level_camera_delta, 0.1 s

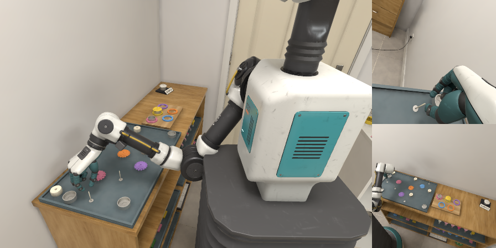R -311 562 504, -6 100 -6, -66 -8 -74, 5, tips 15 32 124, 16 61 126, 6 44 74, -10 40 66, -22 39 59. Base. Camera 650, 2 52 85, 100 -4 0

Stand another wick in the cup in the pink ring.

R500509500500500500501t500500500i500500500m500500500r500500499l500500500
